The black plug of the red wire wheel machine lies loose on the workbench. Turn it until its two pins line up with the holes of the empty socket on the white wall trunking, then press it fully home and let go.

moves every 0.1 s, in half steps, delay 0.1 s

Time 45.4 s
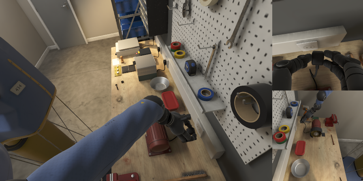C546 R549676339567574505500508400030t500474676i515526678m485526678e443560250

R546472552487480469500e516510526
R545486540489486477500
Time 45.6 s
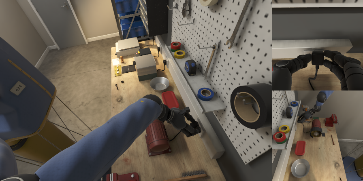C546 R555673344575566507508501400030t500474676i515526678m485526678e445560253

R537500525496494487500
R524510510
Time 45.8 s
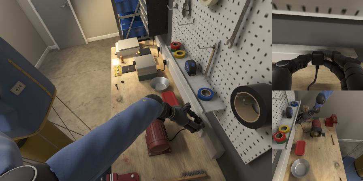C546 R560673347578562507511498401030t500474676i515526678m485526678e447561256

R513506502
hold
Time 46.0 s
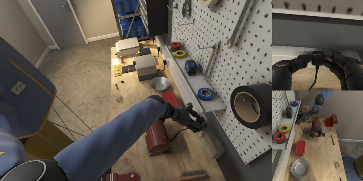C546 R562674347578562507511498401030t500474676i515526678m485526678e447562257

R496496503501500498500
hold
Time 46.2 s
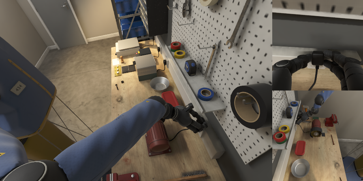C546 R562674347578562507511498401030t500474676i515526678m485526678e447562257

R496498504t500519493i500484495m500484495
R493502501t500515495i500487496m500487496
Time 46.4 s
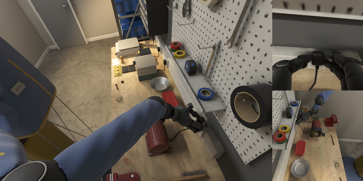C546 R561674347578562507511498401030t500474676i515526678m485526678e447562257

R489506499t500512496i500489497m500489497
R487510500t500511497i500491498m500491498
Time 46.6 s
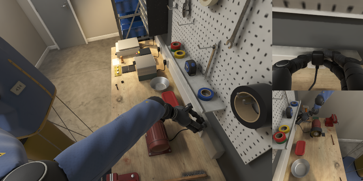C546 R561675347579561507511498401030t500474676i515526677m485527678e447563257

R487512500t500509497i500492498
R488514501t500508498i500493498m500492497
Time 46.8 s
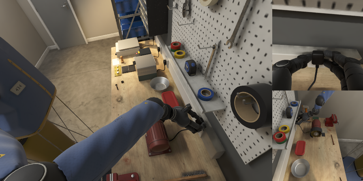C546 R559676347579561507511499401031t500473676i515526677m485527678e447563256

R490516502m500492497
R490516502t500507498i500494499
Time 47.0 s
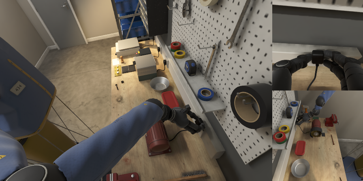C546 R559677347579561507511499401031t500473676i515526677m485527678e447564256

R489514499i500495499m500493498e496526489
R489512499t500507498e493534483
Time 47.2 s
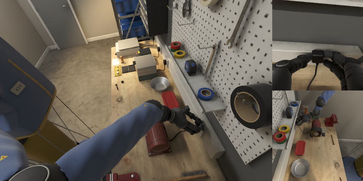C546 R558679347579561507510498401031t500473676i515526677m485527678e447566255

R489514499e494534486
hold
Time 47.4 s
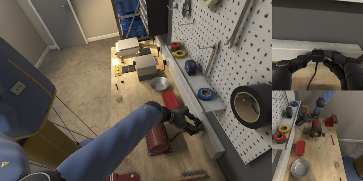C546 R557680347579561507511499401031t500473676i515526677m485527678e446569254

hold
R496502503
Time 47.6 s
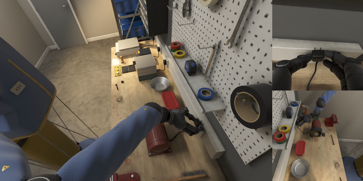C546 R557680347579561507511499401031t500473676i515526677m485527678e446570253

Rt500506499
Rt500509497i500493499m500491497
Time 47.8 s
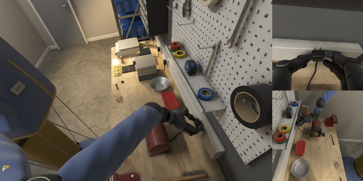C546 R557681347579561507510498401031t500473676i515526677m485527678e446570253

Rt500520493i500485496m500483494
Rt500532485i500475491m500474489
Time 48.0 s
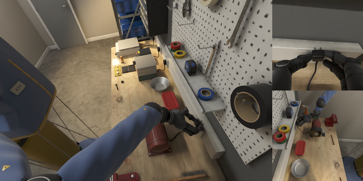C546 R557681347579561507510499401030t500474676i515526677m485526678e446570253

Rt500533484i500474490m500473489
R496498503t500533484i500473490m500472489
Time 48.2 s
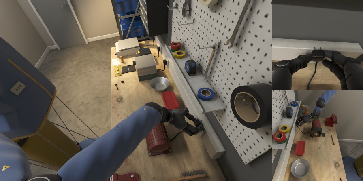C546 R557681347579561507510499401028t500475675i515526677m485526677e446570253

R487494503500500500500t500532485
R476490499
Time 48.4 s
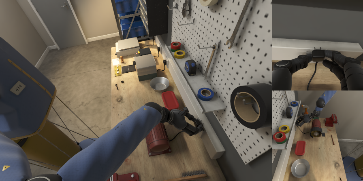C546 R556681347579561507510499401028t500475675i515526677m485526677e446570253

R472492497
R472502497
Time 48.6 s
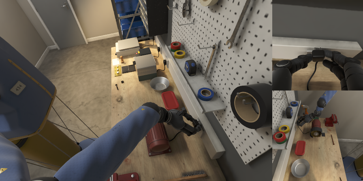C546 R553680346579561507511499401028t500475675i515526677m485526677e445569251

R480520499501502503500
R493534501
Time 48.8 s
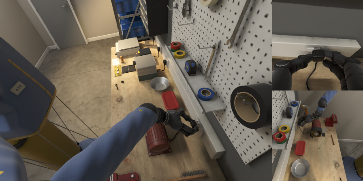C546 R551682346578562507510499401028t500475675i515526677m485526677e445571251

R498540504500502504500
R499542502502504505500t500530487i500474491m500473490
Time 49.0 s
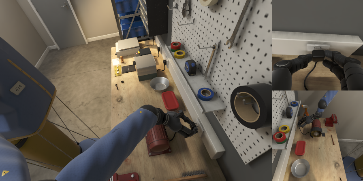C546 R551687346577563507509499400028t500475675i515526677m485526677e445573252

R496538503502504505500t500525490i500478493m500478492
R496530503500502504500t500522492i500481494m500480493
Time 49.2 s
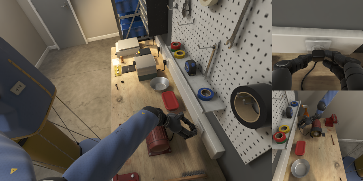C546 R551692346576565506508500400029t500475675i515526677m485526677e446576254

R496514503
Rt500523491
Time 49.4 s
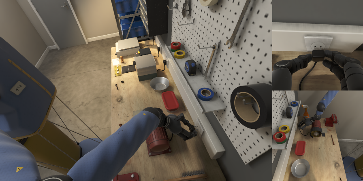C546 R551694346576565505507500400029t500474676i515526677m485526677e447577254

hold
hold
R499496502499502502500
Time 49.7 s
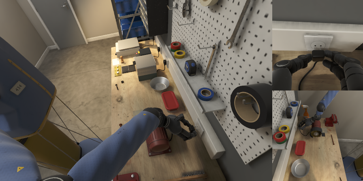C546 R551694346576565505507500400029t500475676i515526677m485526677e447577254

R499496502498504504500
R501494503498504504500
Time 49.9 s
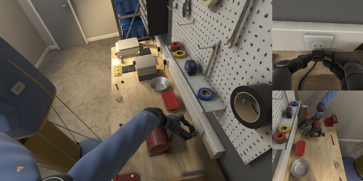C546 R551694346575566505507500400029t500475676i515526677m485526677e447577255

R501494503498504504500
R501496503
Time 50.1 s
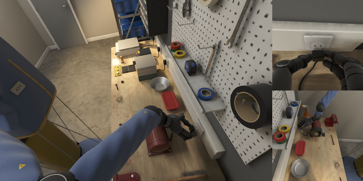C546 R552694346574567503505499400029t500475676i515526677m485526677e448577256

R501496503
R504496502
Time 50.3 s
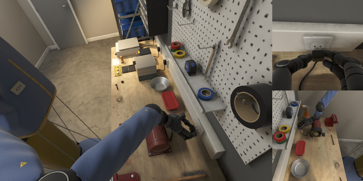C546 R552694346574568502504499400029t500475676i515526677m485526677e448577257

R507496504
R511496505
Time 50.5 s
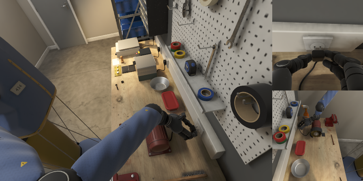C546 R553694346574568502504499400029t500475676i515526677m485526677e448577257

R515496505
R520496505
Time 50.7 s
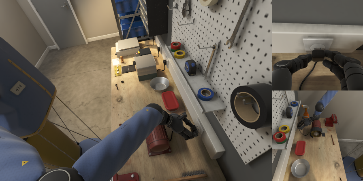C546 R555694346574568502504499400029t500475675i515526677m485526677e449577258

R526496506t500526489i500478493m500477492
R520498505t500529487i500475491m500474490
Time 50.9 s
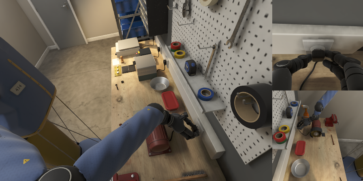C546 R556694346573568502504499400029t500475675i515526677m485526677e449577260

R513494504t500533485i500473490m500472490
hold
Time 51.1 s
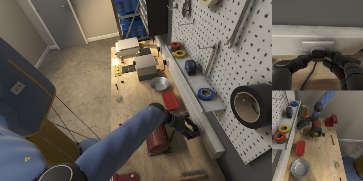C546 R557694346573568502504499400028t500475675i515526677m485526677e450577260

hold
R505496503t500529487i500476491m500476491
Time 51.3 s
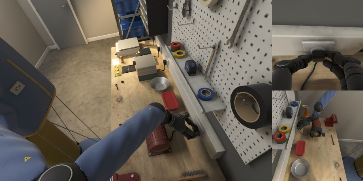C546 R557694346573568502504499400028t500475675i515526677m485526678e450577260

R499496502t500521492i500482495m500482495
Rt500507498i500494499m500494499
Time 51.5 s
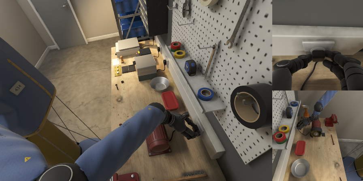C546 R557694346573568502504499400029t500475675i515526677m485526678e449577260

Rt500499500i500501500m500501500
Rt500498500i500502500m500502500
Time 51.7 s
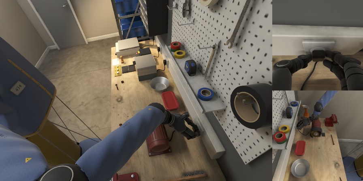C546 R557694347574568502504499400031t500474675i515528678m485528678e449577259

Rt500497500i500502500m500502500
hold
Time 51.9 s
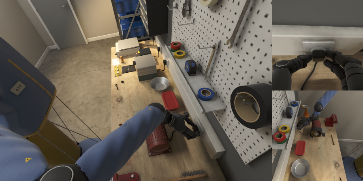C546 R557694347574568502504499400034t500473675i515529678m485529678e449577259

Ri500501500
hold
R497494501t500498500i500503500m500502499
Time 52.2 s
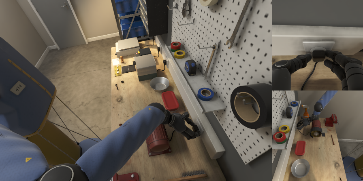C546 R557694347574568502504499400036t500471676i515530677m485530678e449577259

R486494497500496500500
R471494495500490500500t500498500m500503499
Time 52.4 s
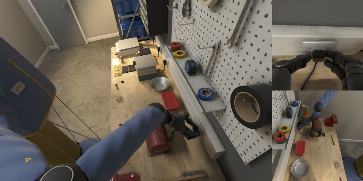C546 R556694347574568503505499400038t500471676i515531677m485531678e449577258

R468494488503488499500t500497500m500502500e480490463
R471494481503490499500t500497501m500501501
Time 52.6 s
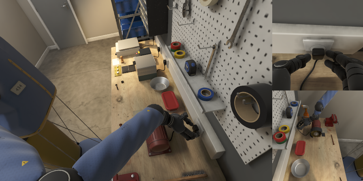C546 R553694346573568506509499400040t500469676i515532678m485532677e447575254

R484494474t500497501
R497498470
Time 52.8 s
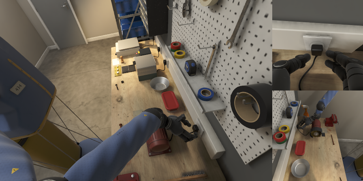C546 R550693343573567509512500401043t500467676i515532678m485533678e445575250

R505498471
R509496478500498500500
